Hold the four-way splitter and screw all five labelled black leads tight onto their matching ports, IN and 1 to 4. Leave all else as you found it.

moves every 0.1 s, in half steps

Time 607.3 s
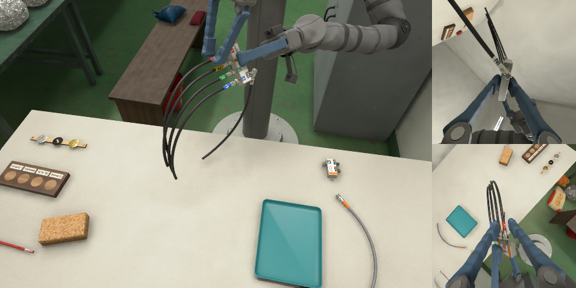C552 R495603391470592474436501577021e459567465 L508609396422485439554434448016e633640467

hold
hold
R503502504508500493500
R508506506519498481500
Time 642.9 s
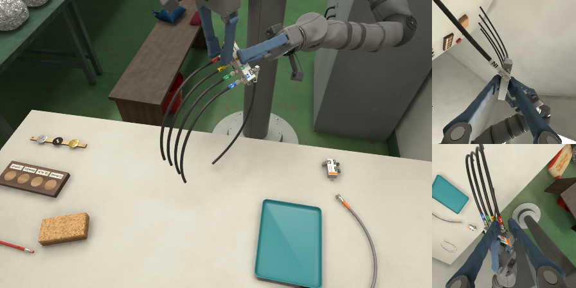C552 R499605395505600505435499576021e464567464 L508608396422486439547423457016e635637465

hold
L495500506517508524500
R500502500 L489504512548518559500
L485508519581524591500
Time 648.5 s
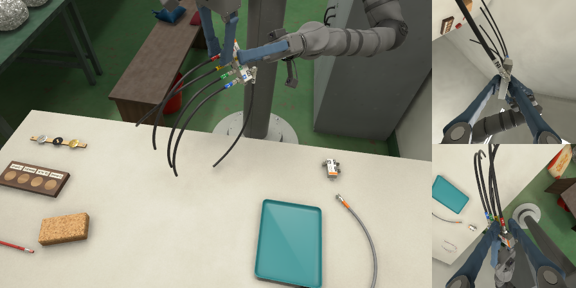C552 R500605395505600505435499576021e464567464 L507608397420478445556439443016e631645471

L483508520619518609500
L483506520626518610500e362608620
L484498523627518611500e349588622
L485492521627518611500
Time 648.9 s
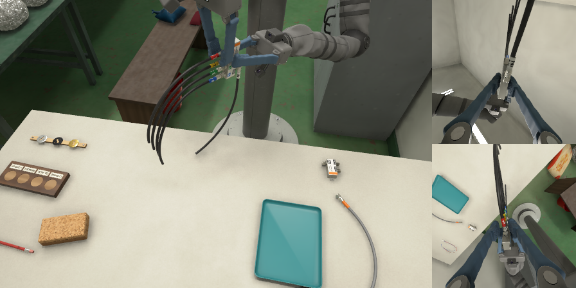C552 R500606395505600505435499576021e465567464 L504609400428472436561520423016e612662488

L487488520614516597500
L491490513580510568500
L495494509543506538500
hold
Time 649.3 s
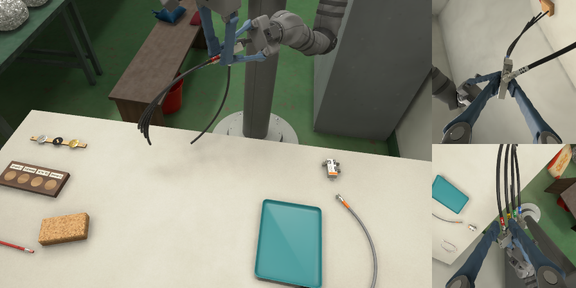C552 R500605395505600505435499576021e465567464 L503608402435479427537575446016e592668502

hold
R500502500
hold
hold
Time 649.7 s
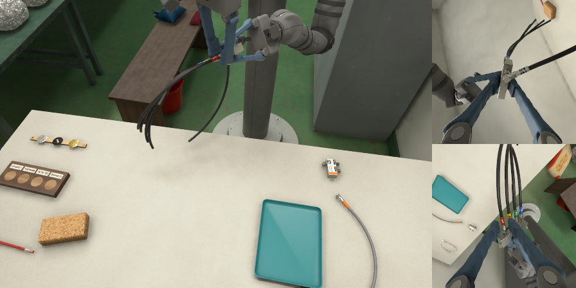C552 R500605395504600505435499576021e465567464 L503608403435479427535577447016e591668503

R500502500500500500486
hold
hold
hold
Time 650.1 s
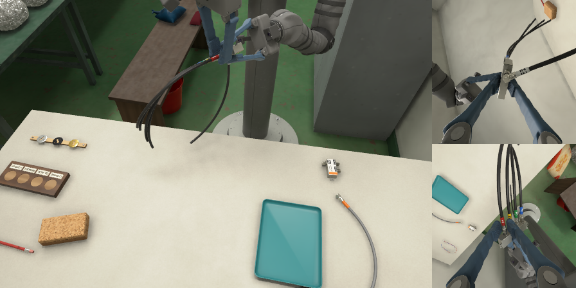C552 R500605395504600505435499576011e465567464 L503608403435479427534577447016e591668503

hold
R500502500
R500502500500500500497
R500502500500500500497
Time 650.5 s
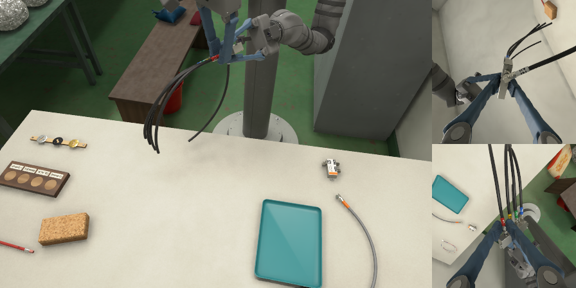C552 R500605395504600505435499576010e465567464 L503608403435479427534577447016e591668503

R500502500500500500497 L500498500498500499500
R500500500500500500497 L503502495470496475500
L506508488432490445500
L512510481399486416500
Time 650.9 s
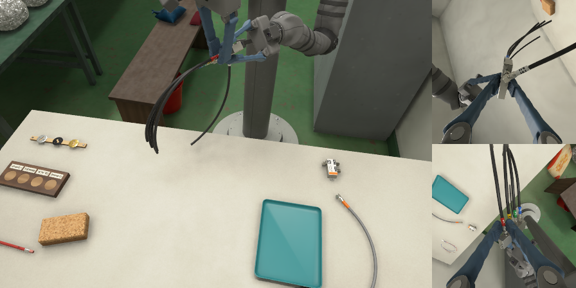C552 R499605395505600505435499576010e465567464 L503608402434477429542567439016e596668500

R502502501 L518510478381482400500
L519504476375480393500
L521498477374480392500
L521492477374480392500
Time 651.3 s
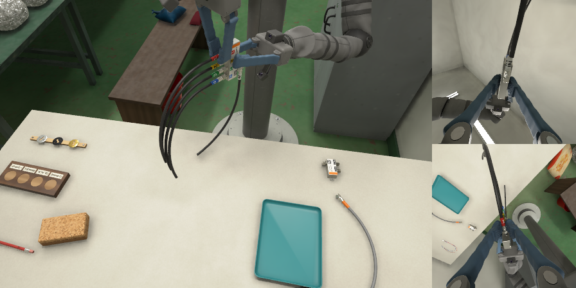C552 R499605395505600505435499576010e464567464 L505609399425472439565490425016e619658482

L520486479374480395500
L515486483402484420500
L510490489438490450500
hold
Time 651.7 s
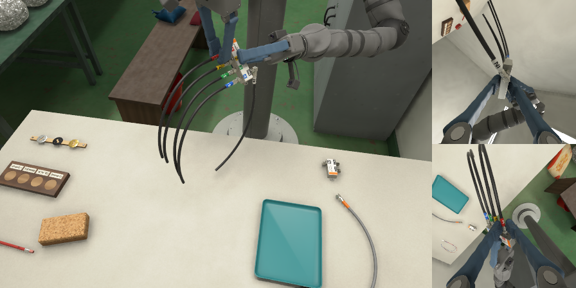C552 R499605395505600505435499576010e464567464 L508608397418478447549426454016e634641468

hold
hold
hold
L501498498
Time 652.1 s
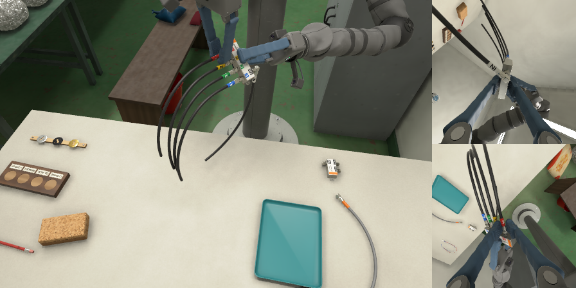C552 R500605395504600505435499576010e465567464 L508608396417479448547423457016e635640468

hold
R500502500500500500511
hold
hold
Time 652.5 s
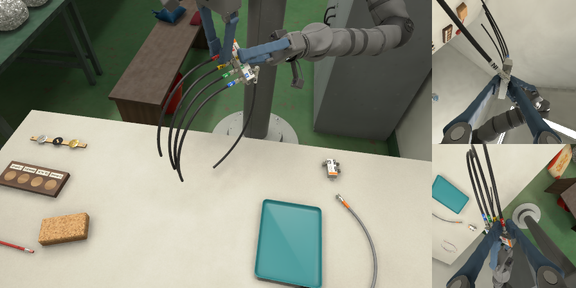C552 R500605395505600505435499576010e465567464 L508608396417479448547423457016e635640468

hold
hold
hold
hold
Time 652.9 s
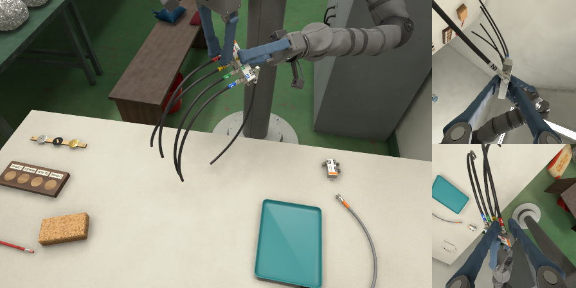C552 R500605395505600505435499576021e464567464 L508608396418479447547423457016e635640468

hold
L496496503506502510500
L491502509539508538500
L486506513575512568500
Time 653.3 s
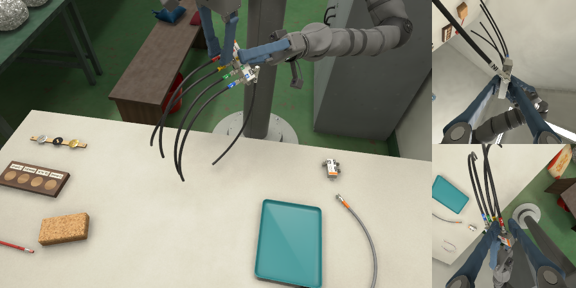C552 R499605395504600505435499576020e464567464 L508608396418478447550427453016e634641469

L481510519605516593500
L481510519619516604500
L483508520626518608500e365608617
L483500520627518611500e352592621
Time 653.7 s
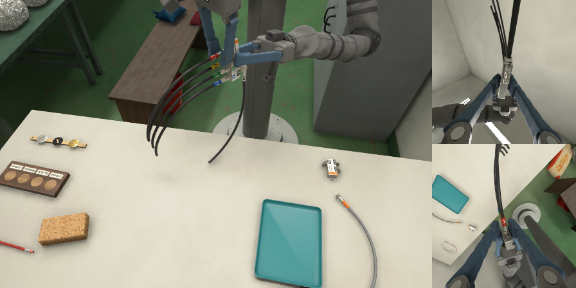C552 R500606395505600505435499576021e464567464 L505609399426472439565494424016e618658483

L485492521627518611500
L487488520620516603500
L490490515588512575500
L495494509
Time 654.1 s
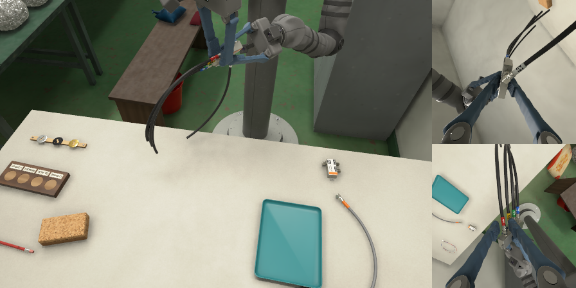C552 R500605395505600505435499576021e465567464 L503608402434478428541569441016e595668500

hold
hold
L499496502500500504500
hold
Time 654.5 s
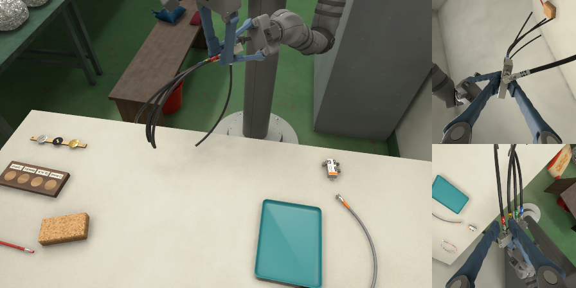C552 R500605395504600505435499576021e465567464 L503608403435479427535577447016e591668503

hold
hold
hold
hold
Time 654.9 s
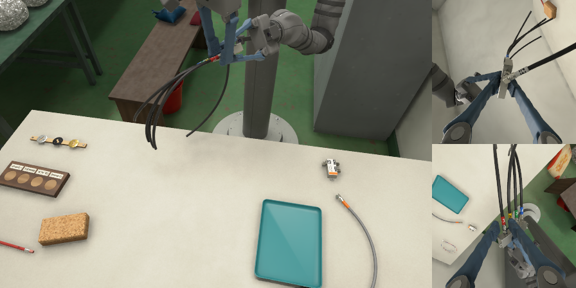C552 R500605395504600505435499576021e465567464 L503608403435479427535577447016e590668503

R500502500500500500486
hold
hold
hold
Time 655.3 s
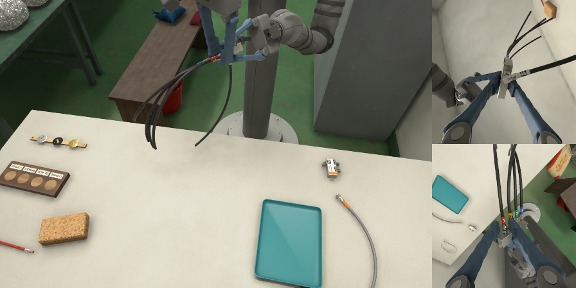C552 R500605395504600505435499576016e465567464 L503608403435479427535577447016e590668503

hold
hold
hold
R500500500500500500497
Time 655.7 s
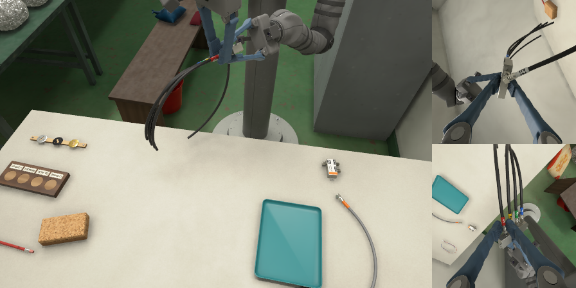C552 R500605395504600505435499576010e465567464 L503607403435478427534577447016e590668503

R500500500500500500497 L501502498486498488500
R500500500500500500497 L504506493451494459500
R502500501500500500497 L509510487415488429500
L515512481389484406500
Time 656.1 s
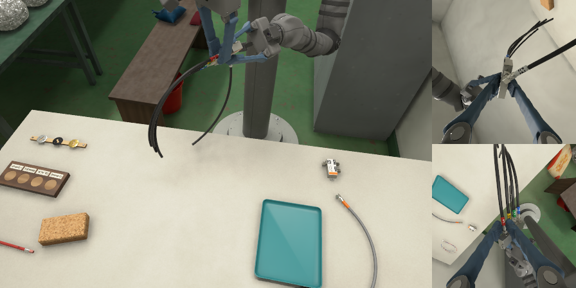C552 R499605395504600505435499576010e464567464 L503608402433475430546560435016e598667498

R502502501500500500497 L518508478378482396500
R502502501500500500497 L521502477375480393500
L521496477374480392500
L520490479374480392500
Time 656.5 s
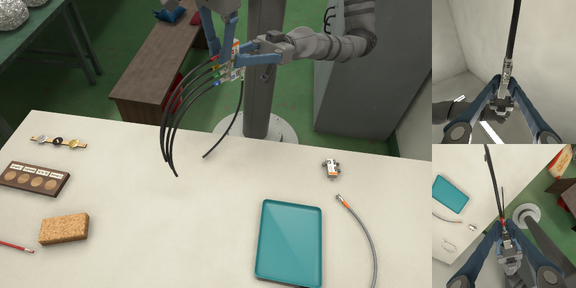C552 R500605395505600505435500576010e464567464 L506609399424472441565480427016e621656480

L519488481386482403500
L514490487419486434500
hold
hold
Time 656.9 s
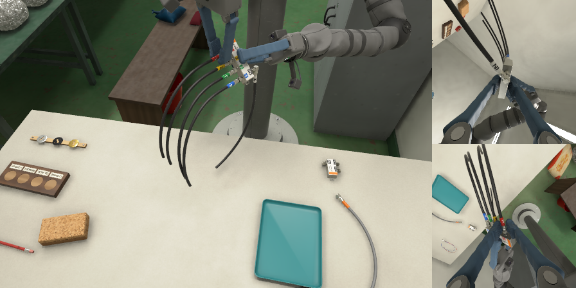C552 R500606395504600505435499576010e464567464 L508608397418478448548425455016e634641468

R500500500501500498497
R500500500501500498497
R500500500503500499497
hold
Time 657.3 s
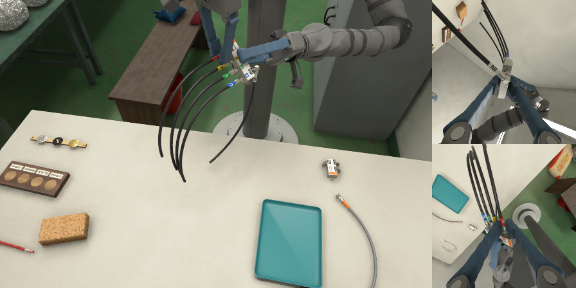C552 R500606395505600505435500576010e464567464 L508608396418478448547423457016e634640468

R500500500502500501497 L501498498
R499500502500500500497
R499500502500500500497
R499500502500500500497
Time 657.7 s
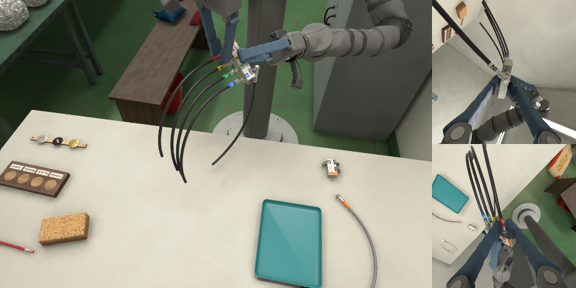C552 R500606395505600505435499576010e465567464 L508608396418478448548423457016e634640468

R499500502500500500497
R500500500500500500497
R499500502500500500497
R500500500500500500497
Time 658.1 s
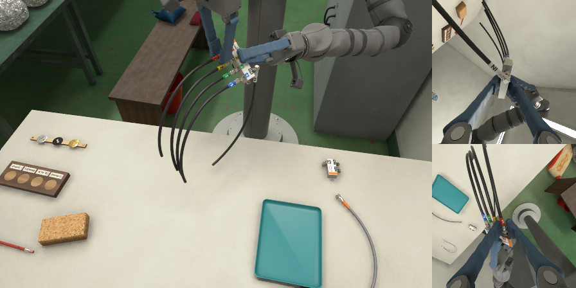C552 R500606395505600505435499576010e464567464 L508608396418478448548423457016e634640468

R499500502500500500497
hold
hold
R500500500502500501511
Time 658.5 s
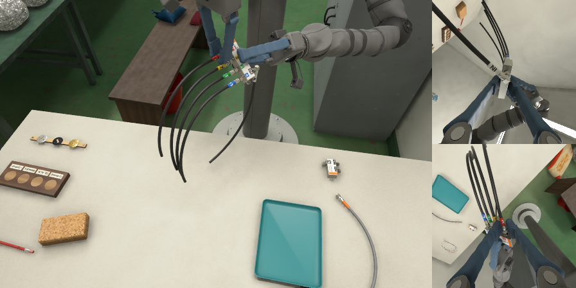C552 R500605395505600505435500576010e464567464 L508608397418478448547423457016e634640468

hold
hold
R499500502500500500500
hold
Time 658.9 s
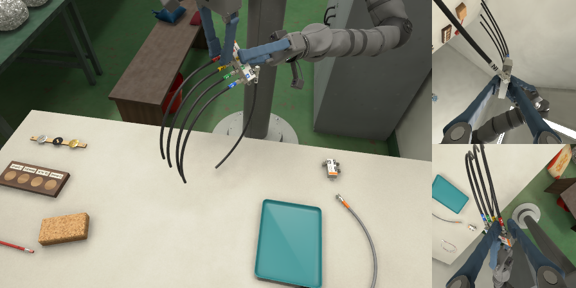C552 R500605395504600505435499576021e465567464 L509608396418479447548423458016e634640468

hold
R500502500
hold
L499496502499502502500
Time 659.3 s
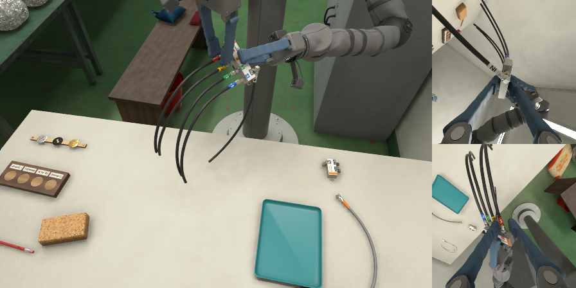C552 R500605395505600505435499576021e464567464 L508608396418479447548423457016e634640468

L495500506522508527500
L489504512554518562500
L484508519587524592500
L483508520609522608500
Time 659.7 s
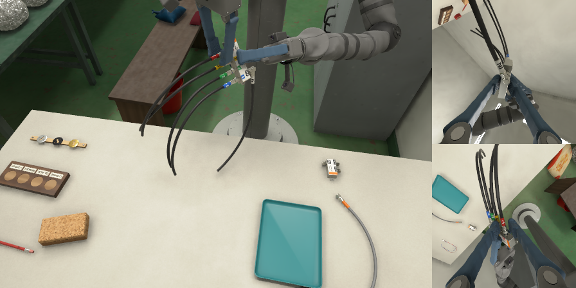C552 R500605395505600505435499576021e464567464 L507608398420472448558446440016e628649474

L484508519620518612500
L485502521626516613500
L485496521627516611500e322576644
L485490519627518611500
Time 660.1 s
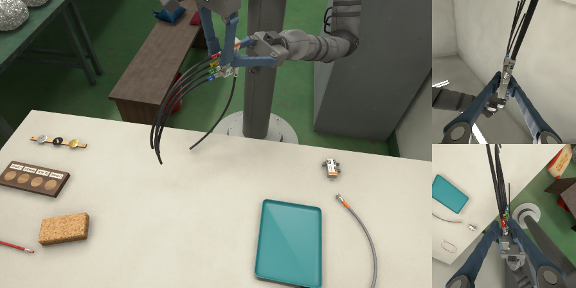C552 R500606395505600505435499576021e464567464 L504609401432467434559528425016e604666494

L490490515601514588500
L494492511565510556500
hold
R501502498
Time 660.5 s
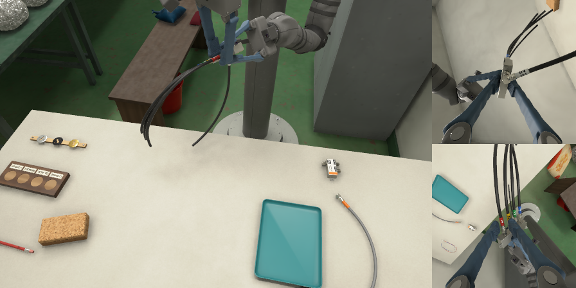C552 R500605395505600505435499576021e465567464 L503608403439475424536576446016e585669508

hold
hold
hold
hold
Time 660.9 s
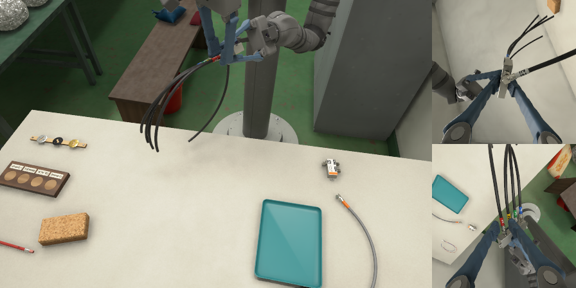C552 R500605395505600505435499576021e465567464 L503608403440475424535578447016e585669508

hold
R500502500500500500486
hold
hold
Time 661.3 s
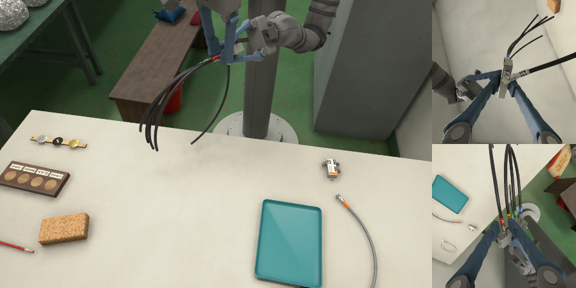C552 R500605395504600505435499576021e465567464 L503608403439475424535577447016e585669508

hold
hold
R500504500
hold
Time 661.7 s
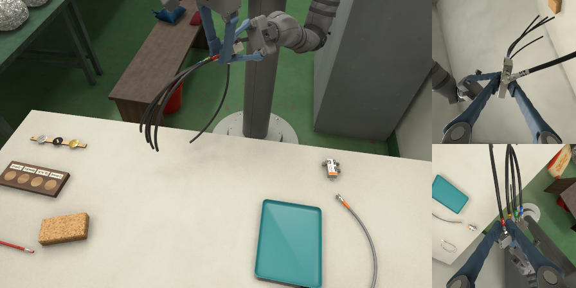C552 R500605395504600505435499576010e465567464 L503607403439475425534577447016e585669508

R498502499500500500497
hold
R500502500 L502502496476496481500
L506506489440490451500
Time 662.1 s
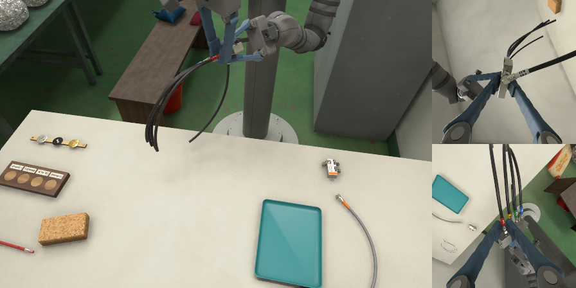C552 R500605395505600505435499576010e465567464 L503608403439475425535576446016e586669508

L511510483405486422500
L515510479383482404500
L518506478376482395500
L521500477374480392500
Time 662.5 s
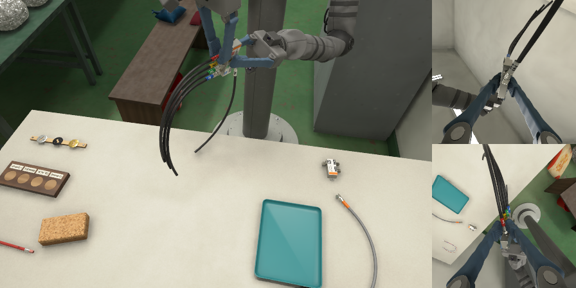C552 R499605395505600505435499576010e465567464 L505609400431465436562517423016e608664492

L521492477372480391500
L520486479371480393500
L518486482394484414500
L513490489430488444500
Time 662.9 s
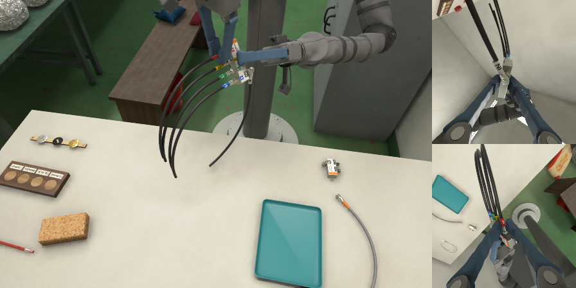C552 R499605395505600505435499576010e465567464 L507608397418472451555436445016e630647472

hold
hold
hold
hold
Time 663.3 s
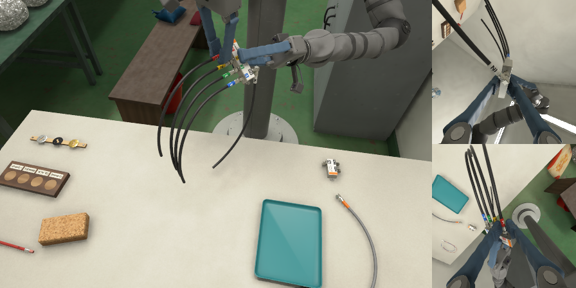C552 R500605395505600505435499576010e465567464 L508608397415475453547423457016e634642469

hold
hold
hold
hold
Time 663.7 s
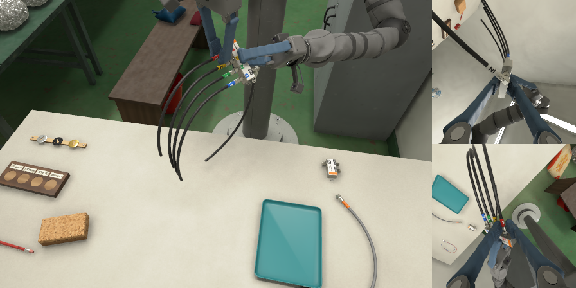C552 R500605395504600505435499576010e465567464 L508608397415475453547423457016e634642469

hold
hold
hold
hold
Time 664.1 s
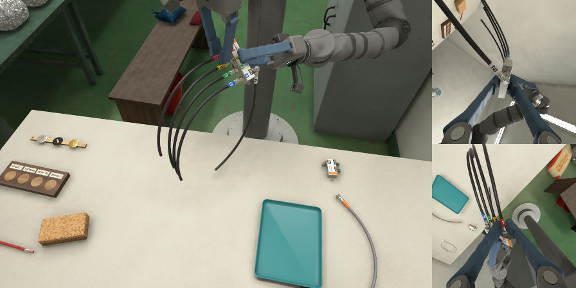C552 R500605395504600505435499576010e465567464 L508608397415475453547423457016e634642469

hold
hold
hold
hold
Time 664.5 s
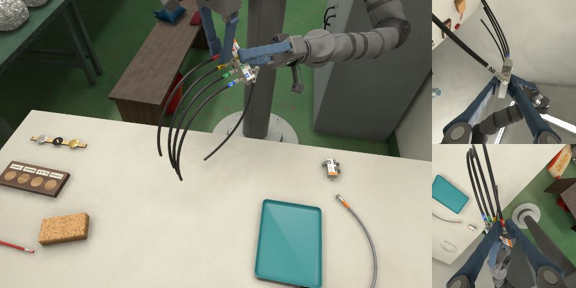C552 R500605395504600505435499576010e465567464 L508608397415475453547423457016e634642469

hold
hold
hold
hold
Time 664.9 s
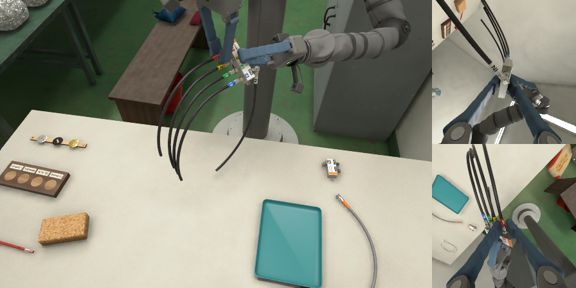C552 R500605395505600505435499576010e465567464 L508608397415475453547423457016e634642469

hold
hold
hold
hold
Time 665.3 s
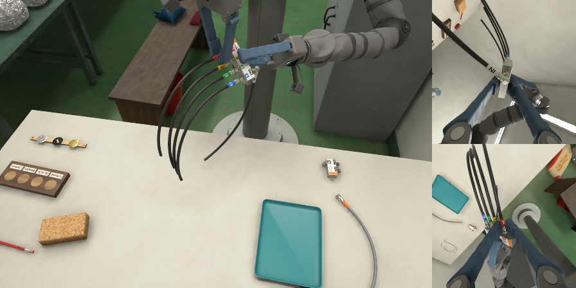C552 R500605395505600505435499576010e465567464 L508608397415475453547423457016e634642469

hold
hold
hold
hold
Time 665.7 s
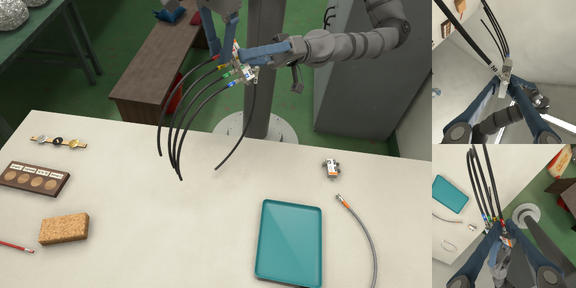C552 R500605395505600505435499576010e465567464 L508608397415475453547423457016e634642469

hold
hold
hold
hold
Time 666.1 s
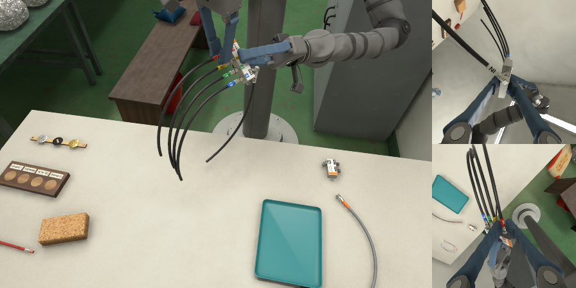C552 R500605395505600505435499576010e465567464 L508608397415475453547423457016e634642469

hold
hold
hold
hold
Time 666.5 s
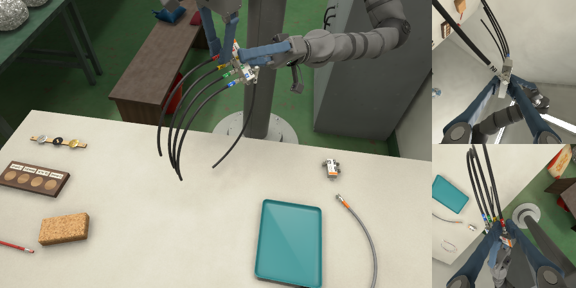C552 R500605395505600505435499576010e465567464 L508608397415475453547423457016e634642469

hold
hold
hold
hold
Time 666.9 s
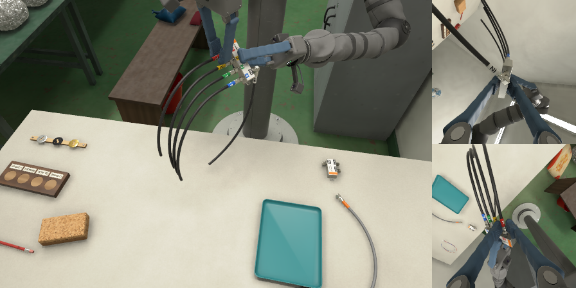C552 R500605395505600505435499576010e465567464 L508608397415475453547423457016e634642469

hold
hold
hold
hold
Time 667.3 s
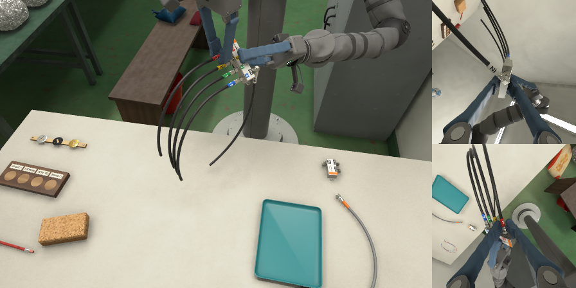C552 R500605395505600505435499576010e465567464 L508608397415475453547423457016e634642469

hold
hold
hold
hold
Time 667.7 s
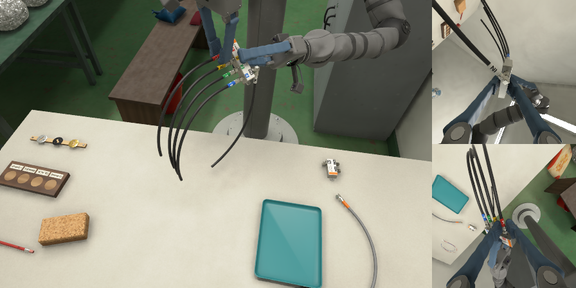C552 R500605395505600505435499576010e465567464 L508608397416475453547423457016e634642469

hold
hold
hold
hold
